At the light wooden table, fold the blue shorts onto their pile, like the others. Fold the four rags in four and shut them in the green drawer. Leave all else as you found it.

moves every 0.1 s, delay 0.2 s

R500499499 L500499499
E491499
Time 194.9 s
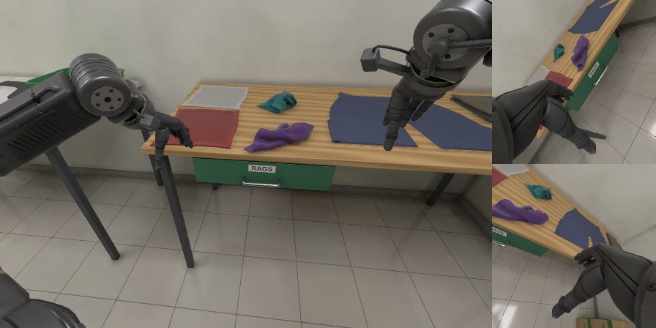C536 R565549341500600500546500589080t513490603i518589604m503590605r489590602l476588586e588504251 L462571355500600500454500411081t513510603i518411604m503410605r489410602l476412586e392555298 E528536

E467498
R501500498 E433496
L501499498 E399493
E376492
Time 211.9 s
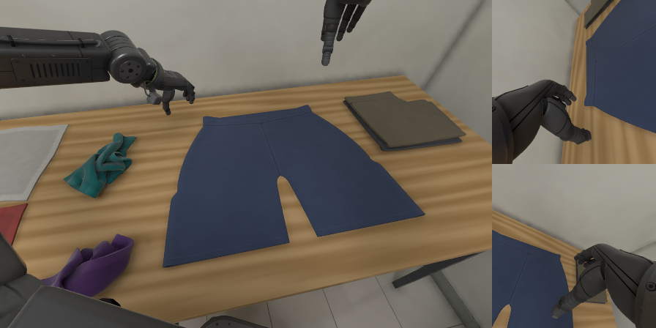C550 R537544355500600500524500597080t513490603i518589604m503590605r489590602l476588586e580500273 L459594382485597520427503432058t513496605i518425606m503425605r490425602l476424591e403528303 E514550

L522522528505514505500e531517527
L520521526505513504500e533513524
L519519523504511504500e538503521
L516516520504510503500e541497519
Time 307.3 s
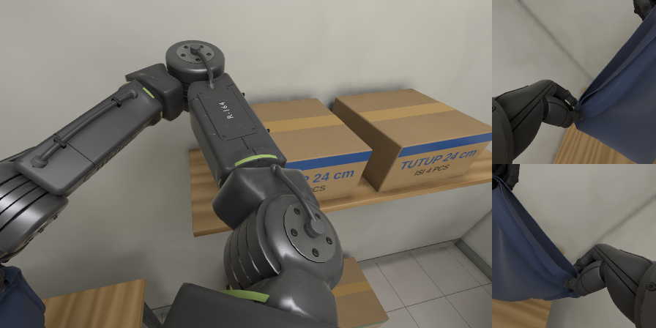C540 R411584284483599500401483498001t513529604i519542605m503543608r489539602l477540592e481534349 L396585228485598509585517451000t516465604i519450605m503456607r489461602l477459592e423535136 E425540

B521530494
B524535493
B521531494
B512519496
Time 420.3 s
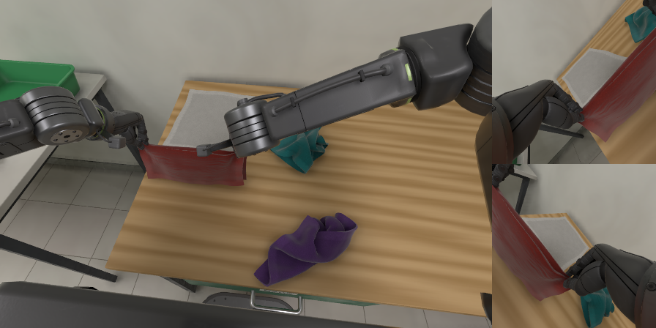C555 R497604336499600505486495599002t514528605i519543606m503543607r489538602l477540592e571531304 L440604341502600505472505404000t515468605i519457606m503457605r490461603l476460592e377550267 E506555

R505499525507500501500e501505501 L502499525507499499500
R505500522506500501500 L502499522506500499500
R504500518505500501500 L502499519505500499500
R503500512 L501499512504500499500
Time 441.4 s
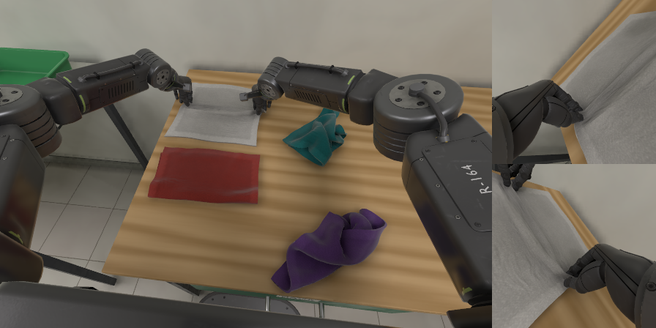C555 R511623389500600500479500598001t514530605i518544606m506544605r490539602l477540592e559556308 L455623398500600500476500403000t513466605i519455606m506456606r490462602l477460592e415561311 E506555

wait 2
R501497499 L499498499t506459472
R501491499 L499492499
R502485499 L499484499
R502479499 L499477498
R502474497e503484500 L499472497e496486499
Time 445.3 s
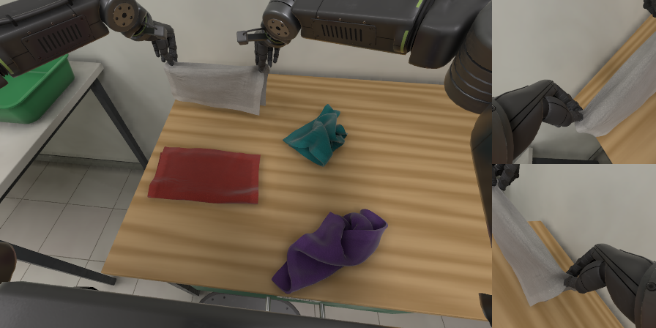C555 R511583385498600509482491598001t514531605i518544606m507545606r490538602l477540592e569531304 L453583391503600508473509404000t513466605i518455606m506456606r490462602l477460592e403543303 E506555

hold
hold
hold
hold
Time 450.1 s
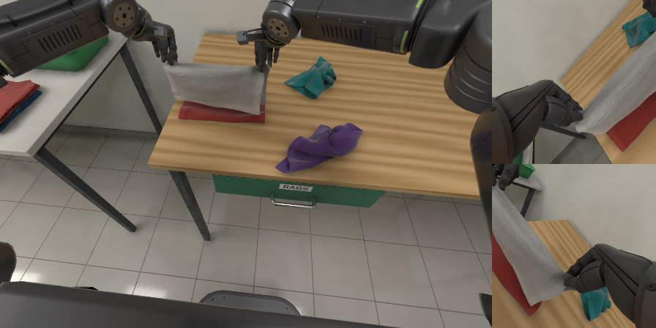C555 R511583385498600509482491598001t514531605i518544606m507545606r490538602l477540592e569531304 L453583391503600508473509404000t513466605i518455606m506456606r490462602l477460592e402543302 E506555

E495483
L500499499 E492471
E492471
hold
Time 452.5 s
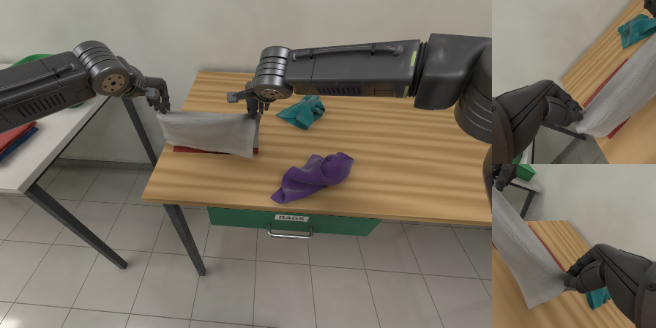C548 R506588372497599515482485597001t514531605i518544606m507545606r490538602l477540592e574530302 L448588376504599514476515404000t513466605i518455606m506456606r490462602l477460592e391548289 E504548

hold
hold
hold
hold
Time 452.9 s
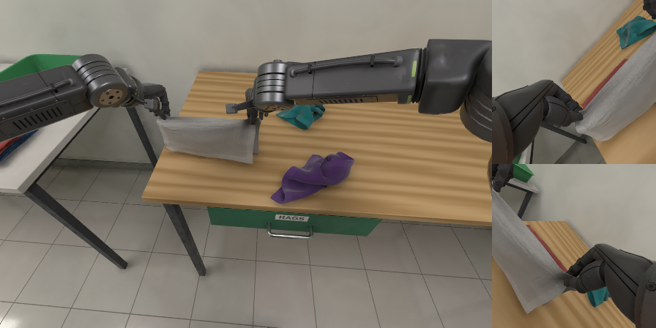C548 R506590371497598518483482597001t514531605i518544606m507545606r490538602l477540592e574530302 L448590375504598517475517405000t513466605i518455606m506456606r490462602l477460592e390549288 E504548

R501504497 L500504497
R501509495 L499508495
R501514492 L499513492
R501515491 L499514491
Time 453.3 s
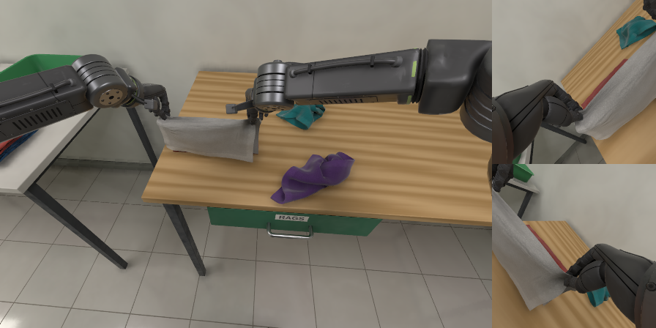C548 R506591370497598517483482597001t514531605i518544606m507545606r490538602l477540592e574531302 L448591374505598517475517405000t513466605i518455606m506456606r490462602l477460592e390549288 E504548

R501517488501500500500 L499516488501500500500
R501517486503500500500 L499517486503500499500
R501518482504500501500 L499518483504501499500
R500519480504500501500e505510501 L498518480505502499500
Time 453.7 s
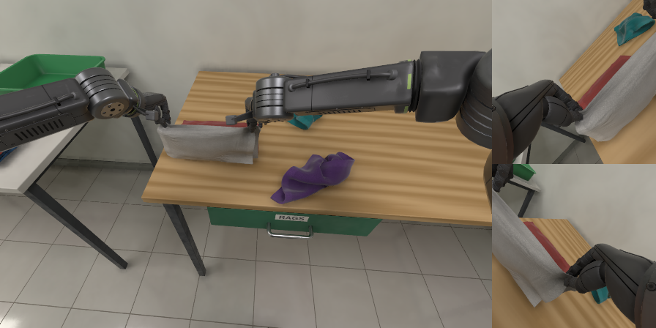C548 R505596367497598518483482597001t514531605i518544606m507545606r490538602l477540592e575534303 L447596371505598517475518405000t513466605i518455606m506456606r490462602l477460592e388552285 E504548

R501520478505500501500e504510501 L499518478505502499500
R500519477505500501500 L498518477505502499500
R500519476505500501500 L498519476505501499500
R500519476505500501500 L498519476505501499500e492506485
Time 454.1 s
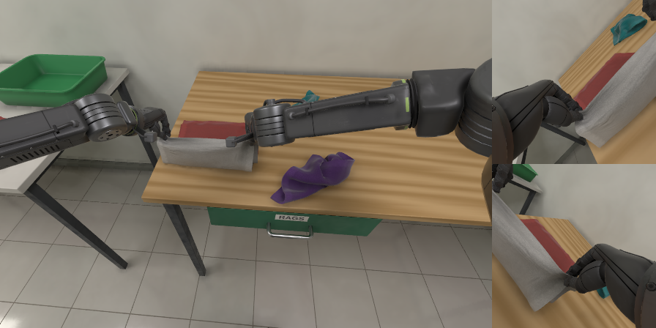C548 R505603361496597524483476596001t514531605i518544606m507545606r490538602l477540592e577537303 L447603365507597523474524406000t513466605i518455606m506456606r490462602l477460592e384555280 E504548

R500519476504500501500 L499519476505501499500
R500519476504500501500 L498518476504501499500
R500518477504500501500 L498517476504501499500
R500518477504500501500 L498517476503500499500
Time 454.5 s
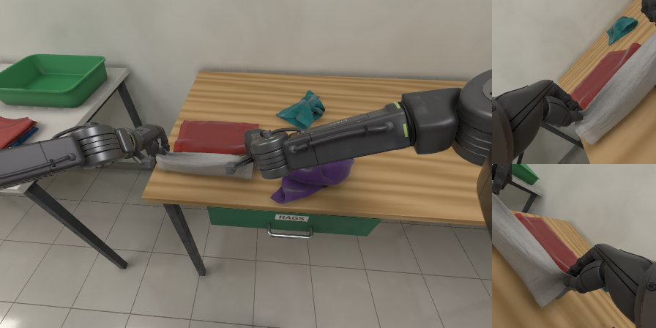C548 R504609353495596529484470594001t514531605i518544606m507545606r490538602l477540592e578542304 L447610358508596528473530408000t513466605i518455606m506455606r490462602l477460592e381558274 E504548

R500517478503500501500e497513502 L499516477503500499500
R500515479503500500500 L499515479503500499500
R500513480503500500500 L498513481503500500500
R500512481503500500500 L499511482503500500500
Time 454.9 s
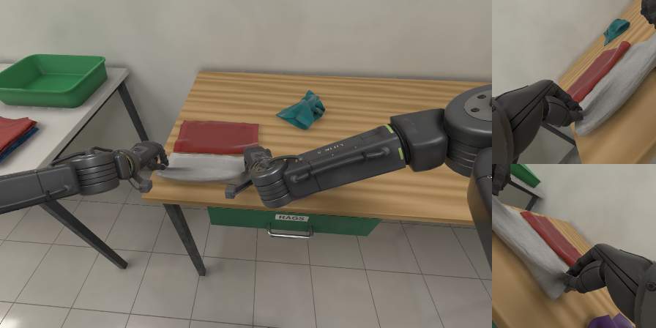C548 R504616346494594533484466593001t514531605i518544606m507545606r490538602l477540592e578547305 L446616350510594532474533409000t513466605i518455606m506455606r490462602l477460592e379560269 E504548

R500510484 L499510484503500500500
R500508486502500501500 L499508486
R501505491 L499505491
L500501495
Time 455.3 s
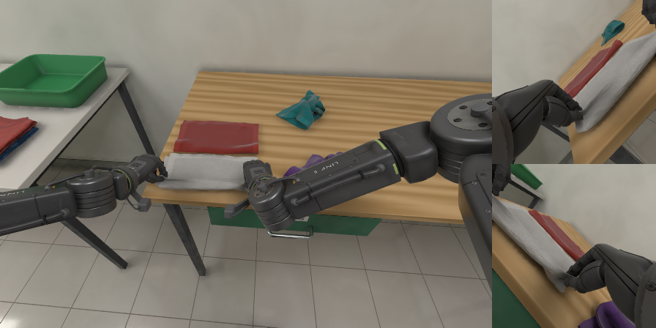C548 R504620340494593536484463592001t514531605i518545606m507545606r490538602l477540592e577551305 L445620344510593535474537411000t513466605i518455606m506455606r490462602l477460592e378561265 E504548

hold
hold
hold
R501499499t504537477i497477488m497488493r500502500l500502500 Lt505464477i497523488m498512493r500498500l499498500
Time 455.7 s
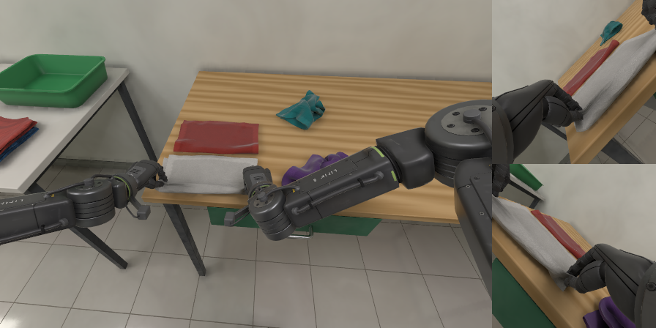C548 R503621339493593537484462591001t514531605i518545606m507545606r490538602l477540592e577552305 L445621343510593536474537411000t513466605i518455606m506455606r490462602l477460592e377562265 E504548

Rt501520490i499491495m497496496r499507501l499508501 Lt502481490i499510495m498503496r499491501l498493501
Rt499498499i499507499m497508499r499516501l499514501 Lt499505499i499492500m497491499r499483500l499485501
Rt499490500i499511499m497512499r499517500l500519500 L500499499t498514500i499489499m497488499r499483500l500483500
Rt499487500i499513499m498512500r501513500l501512499 Lt499516500i498488498m498488499r501489500l501489499
R501499499r501506499 Lm499493500r501494500l501494499
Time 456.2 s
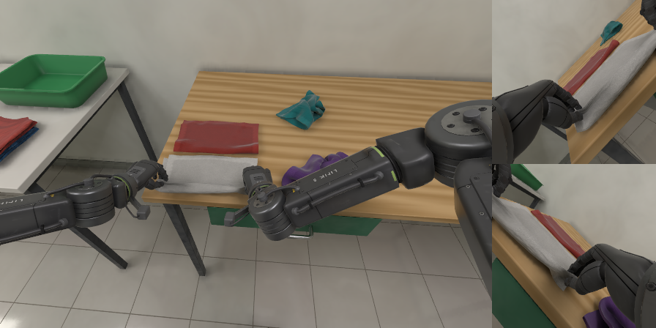C548 R503621339493593537484462591009t513530604i518550605m504552605r489552603l476553593e577552305 L445621343510593536474537411008t513469604i518448606m504448605r489448602l476447593e377561265 E504548

Rt500496500i500504500m500502500l501502499 Li500497500m500498500l501497500
Ri501500500
Rl500501500 Li500502501
Ri500499500m500499500 L500499498t499502501
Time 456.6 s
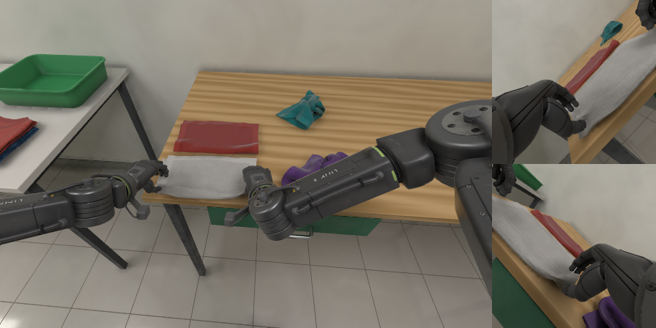C548 R504621339493593537484462591025t513520604i518559605m504558605r490558602l477559592e577552305 L445621343510593536474537411026t513480604i518441605m504442605r490442602l477441592e377561265 E504548

R501499498 Lt499501501i500501500
R501498497 L501498497
Rt500501500r500499500l500498500
Rt500507499i500497500m500499500r500496500l500495500 Lt499500500
Rt501513497i500494499m500497499 L500499499t499499500
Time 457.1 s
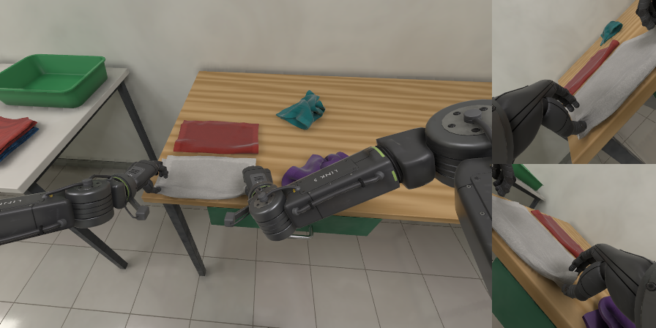C548 R504620338493593537484462591024t513520604i518558605m503558605r490558602l477560592e577552305 L445620342510593536474537411026t513481605i518443606m504442605r490442602l477441592e377561264 E504548

Rt501513497i500494499m500496499r500496500l500496500 Lt500498500
Rt500506498i500497499r500497500l500497500
Rt499499500r500497500l500497500
Rt499496502i500501501
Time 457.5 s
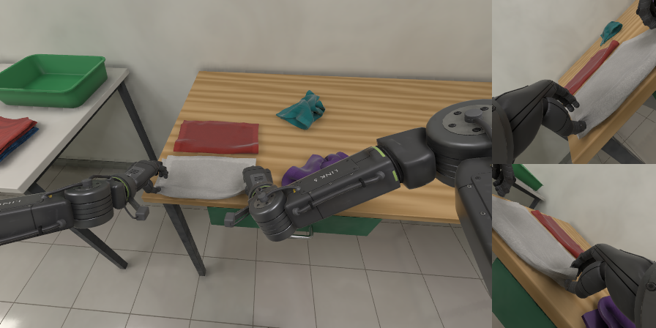C548 R504620338493593537484462591008t514532602i518552604m503555604r490553602l477555592e577552305 L445620342510593536474537411025t512480605i518443605m504442605r490442602l477441592e377561264 E504548

Rt499495502m500500501
Ri500502501r500499500
R500498497i500501500m500499501r500498500l500498500 L501498497
R501495493i500499500 L500496493
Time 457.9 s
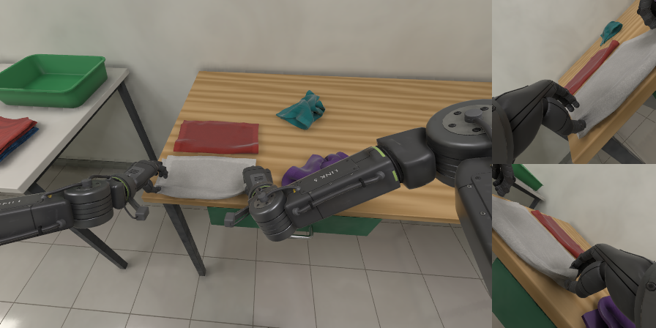C548 R504620338493593537484462591013t513528604i518554605m503554605r490551602l477552592e577552305 L445620342510593536474537411024t513479605i518443605m504442605r490442602l477441592e377561264 E504548

R501492489i500499500 L499492489
R502488485r500499500e500492499 L498488486
R503485484e501488499 L497485485e494491485
R504481486498498499500 L497482488498502500500
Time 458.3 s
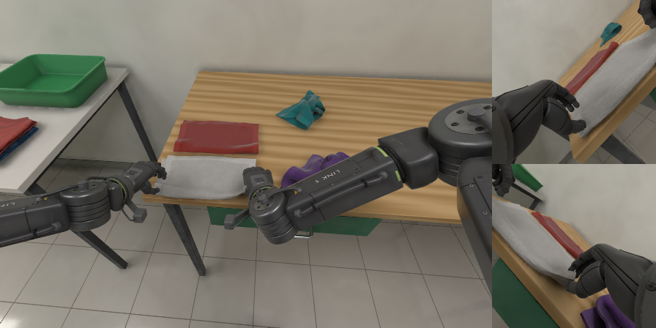C548 R504618335493593537484462591013t512527604i518553605m503553605r490549602l477550592e577551305 L444618339510593536474537411024t513479605i518443605m504442605r490442602l477441592e376560261 E504548

R506478490496497499500 L496479492497504501500
R508477492495496498500 L496477496495506502500
R509476494494495499500 L497475497495507502500
R510475495494495499500 L497474498495507502500
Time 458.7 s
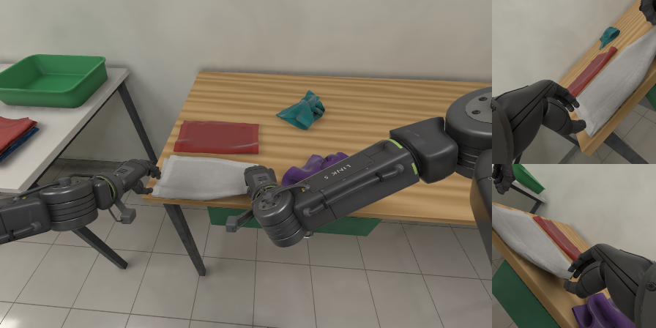C548 R505611331493594534481466592013t512527604i518553605m503553605r490548602l477550592e581545304 L443612336510594532470534411024t513479605i518443605m504442605r490442602l477441592e375557256 E504548

R510476496495495499500t500495501i500503500m500503500r500508500l500507500e518475488 L497475498495506501500
R510478497496496499500t500494501i500504500m500505500r500509500 L497477499496505501500
R508481498497497499500i500504500r500508500l500507500 L498481499496504501500
R506488499l500505500 L499488500
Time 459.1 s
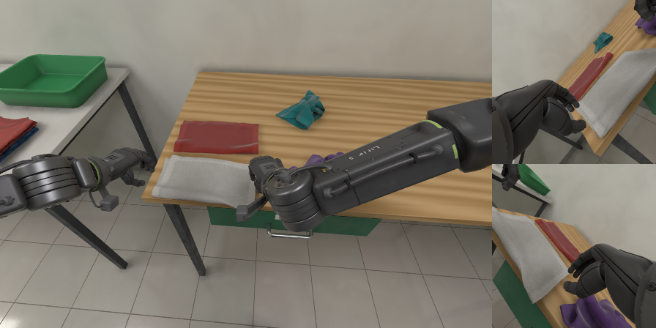C548 R508603330493596527475472593019t512524604i518555605m503555605r490554602l477555592e587537299 L441603336511596526463528411024t513479605i518443605m504442605r490442602l477441592e374554253 E504548

L500494500
hold
L501499499
hold
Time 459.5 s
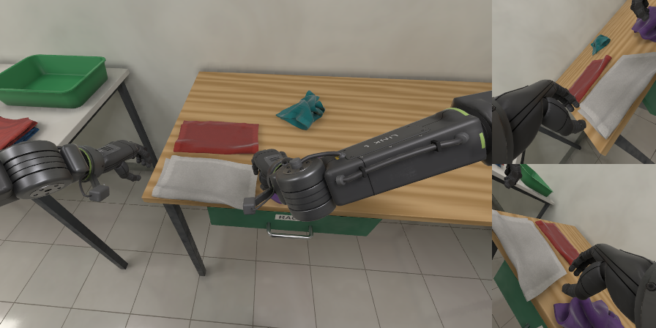C548 R510601330493596525474474593024t512521605i518558605m503558605r490558602l477560592e589534298 L441601336511597524461526412024t513479605i518443605m504442605r490442602l477441592e374554253 E504548

B499500500
B491502500
B477506500
R500498496500500500500 B462511500
B451514500
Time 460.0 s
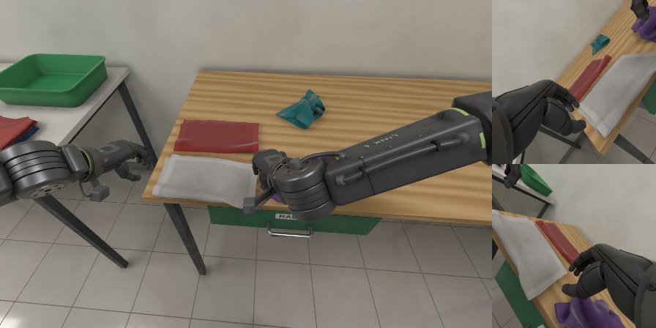C548 R509601329493597525474474593024t512521605i518558605m503558605r490558602l477560592e588534295 L441601335510597523461525412024t513479605i518443605m504442605r490442602l477441592e373554250 E504548

B444515500
B442516500
B445515500
B452513500
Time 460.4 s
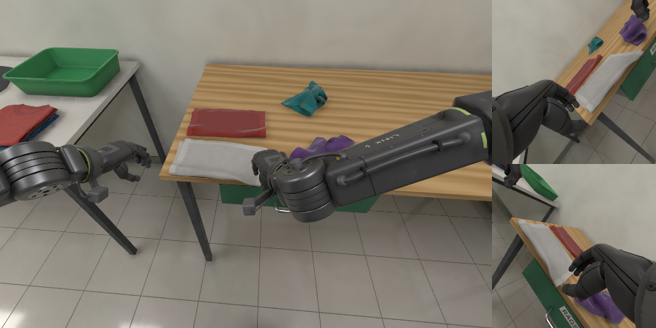C548 R510600330493596525474474593024t512521605i518558605m503558605r490558602l477560592e589534298 L441600336511597524461526412024t513479605i518443605m504442605r490442602l477441592e374554253 E504548

B463510500
B478506500
hold
hold
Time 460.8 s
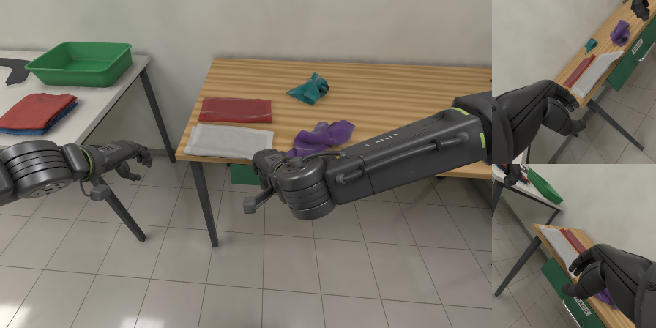C548 R510600331493596526474474593024t512521605i518558605m503558605r490558602l477560592e590535300 L441600337511596524461526412024t513479605i518443605m504442605r490442602l477441592e374554255 E504548

hold
hold
hold
hold
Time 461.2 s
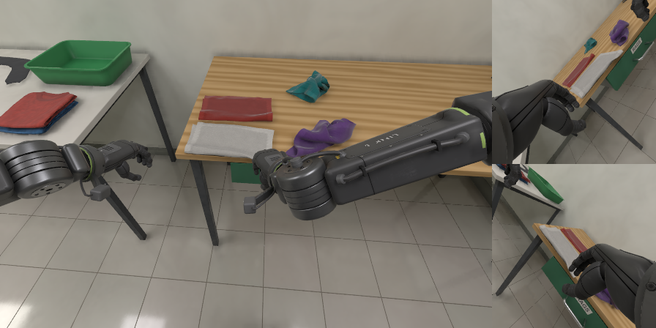C548 R510601330493597525474474593024t512521605i518558605m503558605r490558602l477560592e589534297 L441601336511597523461526412024t513479605i518443605m504442605r490442602l477441592e373554252 E504548

hold
hold
R501500500
hold
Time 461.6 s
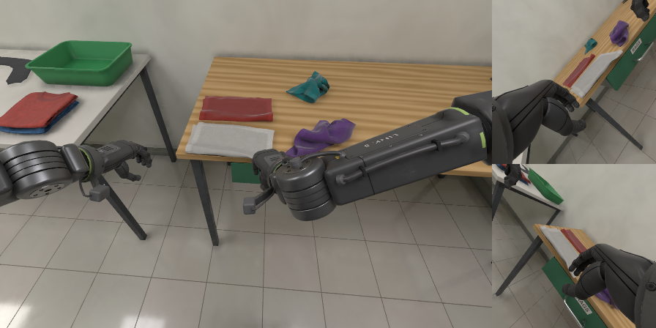C548 R510601330493597525474474593024t512521605i518558605m503558605r490558602l477560592e589534298 L441601336511597524461526412024t513479605i518443605m504442605r490442602l477441592e374554253 E504548

hold
R501501499 L501500499
R501506499e500507500 L501506499e500507501
R501514499e500515500 L501514499e500515501
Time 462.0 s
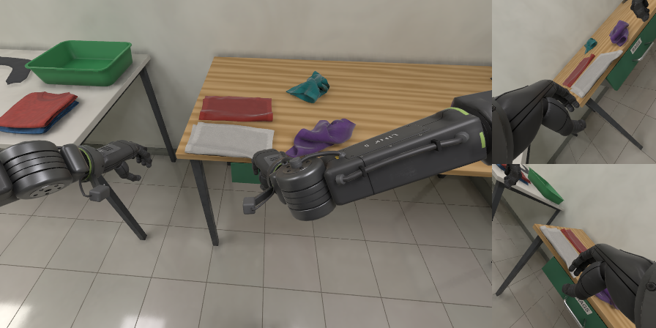C548 R510601330493597525474474593024t512521605i518558605m503558605r490558602l477560592e589534298 L441601336511597524461526412024t513479605i518443605m504442605r490442602l477441592e374554253 E504548

R501523499e500523500 L501523499e500523501
R501529499e500529501 L501529499e500526502
R501530499e500530501 L501530499e500527502
R501528499e500529501 L501528499e500527501
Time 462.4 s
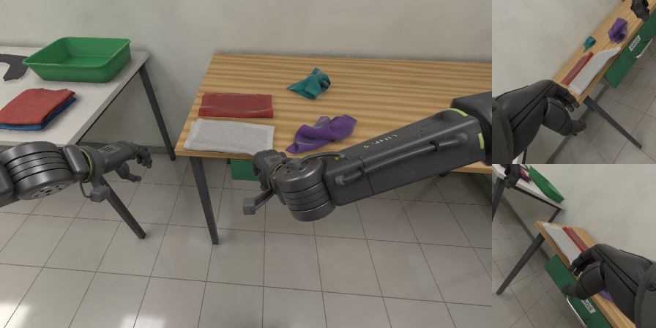C548 R510601330493597525474474593024t512521605i518558605m503558605r490558602l477560592e589535298 L441602336511597524461526412024t513479605i518443605m504442605r490442602l477441592e374554253 E504548

R501527499e500528500 L501526499e500527501
R501526499e500527500 L501526499e500527501
R501525499e500526500 L501524499e500526501
R501519499e500521499 L501519499e500525500
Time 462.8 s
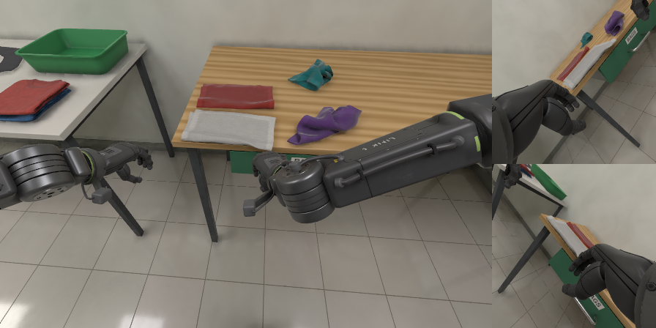C548 R510602330493597525474474593024t512521605i518558605m503558605r490558602l477560592e589536298 L441602336511597524461526412024t513479605i518443605m504442605r490442602l477441592e374554253 E504548

R501511499e500513498 L501510499e500517500
hold
hold
hold
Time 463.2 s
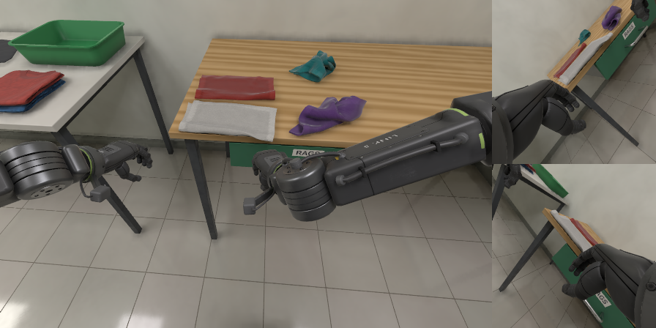C548 R510600330493597525474474593024t512521605i518558605m503558605r490558602l477560592e589534298 L441600336511597524461526412024t513479605i518443605m504442605r490442602l477441592e374554253 E504548

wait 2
R514501501503502501500t500496500i500504500m500504500r500505500l500504500 L504494504499503501500t500505500i500495500m500495501r500495500l500495500
R528502503507505501500t500493500i500507500m500507500r500507500l500507500 L508487509498507502500t500510500i500489500m500490501r500490500l500489500
R542506507511507502500 L513479515497511503500t500512500i500488500m500488500r500489500l500488500
R548510511513509502500e533519482 L516475518497514503500r500492500
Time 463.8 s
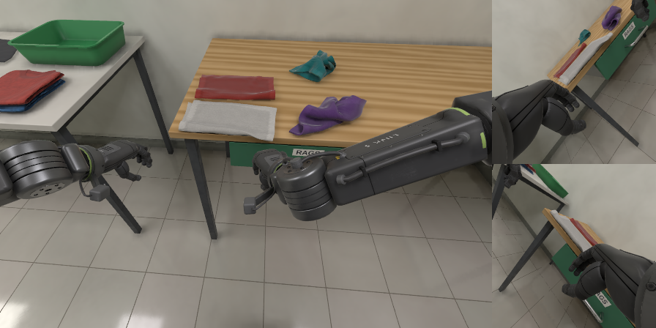C548 R512601330493596527475472593027t512519605i518560605m503560605r490560602l477562592e593536296 L442600337511597523459525412029t513481605i518440606m504440605r490439602l477438592e374554255 E504548

R550515515514510503500e533524480 L518471521496516503500
R548518519516512503500e527528483 L519469522496517503500
R542522522516512502500e522538486 L520467523496517503500
R535526526516512501500e516547489 L521467523496517504500
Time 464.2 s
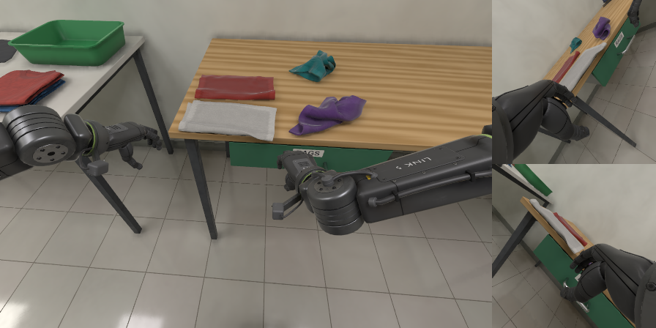C548 R528604335494591542486458589037t512514605i518565605m503565605r490565602l477567592e604544290 L447591343510598517444519419049t512491605i518430606m504430605r490430602l477428592e377553266 E504548

R528530528515511501500e508552492 L520468522496517504500
R522534529514510501500e501554494 L518471520496516503500
R516533528512509500500e496551495 L516474517497514502500
R510529524510508500500e491546497 L513479514498511502500
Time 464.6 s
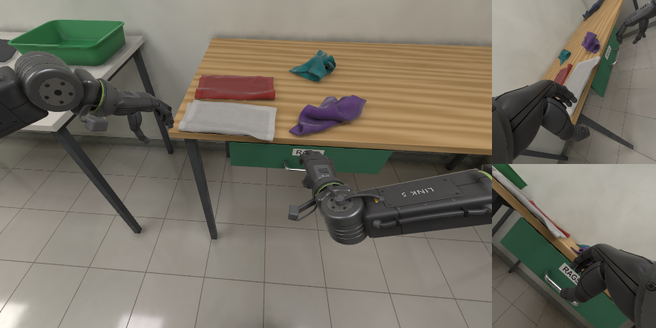C548 R540613345499581559499441581038t512514605i518565605m503565605r490565602l477567592e608560286 L453580351508599509428512432049t512491605i518430606m504429605r490429602l477428592e383550279 E504548

R505519515e493531497 L508486508499507502500
R502509507
hold
hold
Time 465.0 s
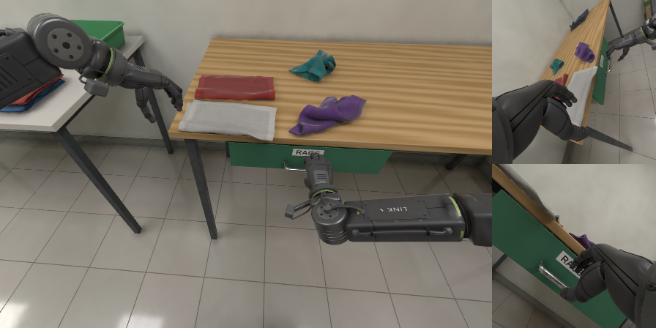C548 R544623353505575566505433574038t512514605i518565605m503565605r490565602l477567592e606572285 L457574356507600505419509441049t512491605i518430606m504429605r490429602l477428592e388548286 E504548

hold
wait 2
L500500500
R499499500
L500500500
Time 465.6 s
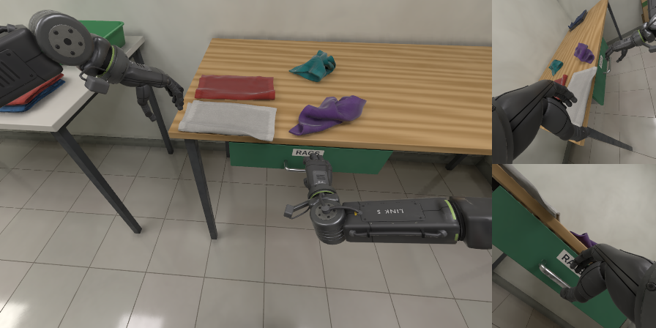C548 R544623353505574567505433574038t512514605i518565605m503565605r490565602l477567592e606573285 L457574356507600505419509442049t512491605i518430606m504429605r490429602l477428592e388548286 E504548

hold
R500499499
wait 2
R501503502
R501506505e498508499
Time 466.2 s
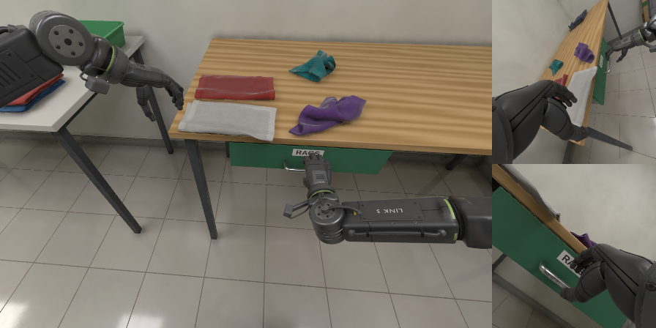C548 R544623353505574567505433574038t512514605i518565605m503565605r490565602l477567592e606573285 L457574356507600505419509442049t512491605i518430606m504429605r490429602l477428592e388548286 E504548

R501510508e497513498
R501512510e495514499
R501513511
R501513512
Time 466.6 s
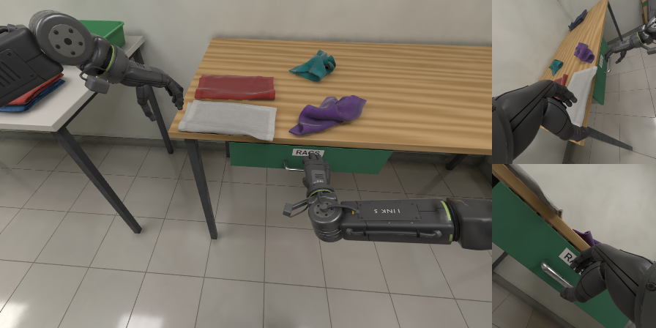C548 R544625356505574567505433574038t512514605i518565605m503565605r490565602l477567592e605576285 L457573356507600505419509442049t512491605i518430606m504429605r490429602l477428592e388548286 E504548

R501512511
R501510509
R501506505
hold
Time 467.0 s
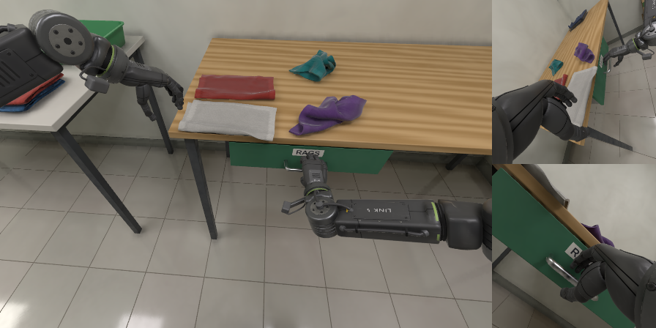C548 R544630360505574567505433574038t512514605i518565605m503565605r490565602l477567592e602578285 L457573356507600505419509442049t512491605i518430606m504429605r490429602l477428592e388548286 E504548

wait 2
Rt500507500i500495500m500495500r500495500l500496500
hold
Ri500495500m500495500r500495500l500496500
Rt500506500i500495500m500495500r500495500l500496500
